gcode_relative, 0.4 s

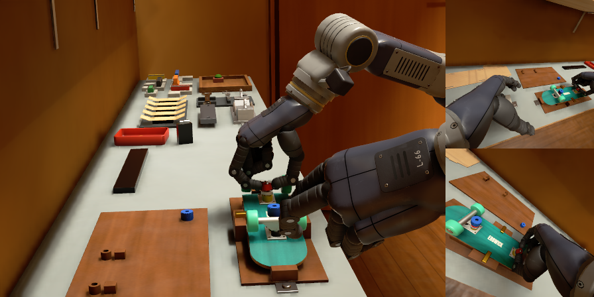R 502 -167 36, 0 0 -100, 99 13 0, 6, tips 18 32 106, 18 60 107, 7 44 63, -10 43 56, -22 42 51. L 411 154 121, 10 -70 -71, -99 -14 0, 92, tips 15 7 124, 24 -100 125, 7 -100 126, -10 -40 66, -22 -39 59. Base. Camera 466 702 331, 11 -96 -26, -99 -10 -3

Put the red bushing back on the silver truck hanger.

T1 G91 G1 X0.1 Y0.3 Z2.6 A0.0 B0.0 C0.0 S10.9
T1 M100 (thumb) -0.8 -1.3 -0.2
T1 M100 (index) -0.9 1.4 0.5
T2 G91 G1 X0.0 Y0.0 Z0.0 A0.0 B0.0 C0.0 S92.5
